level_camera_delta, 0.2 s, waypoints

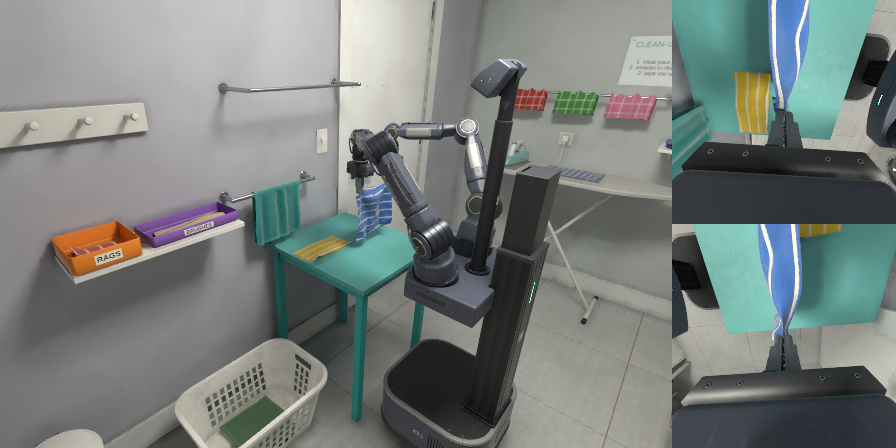R 252 515 1689, 0 100 -1, -73 1 68, 2. L 105 515 1534, 0 100 0, 73 0 -68, 2. Base. Camera 796, 0 40 92, 100 -1 0

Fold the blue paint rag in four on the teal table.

R500500500500500500501 L500500500500500500501 B500500500
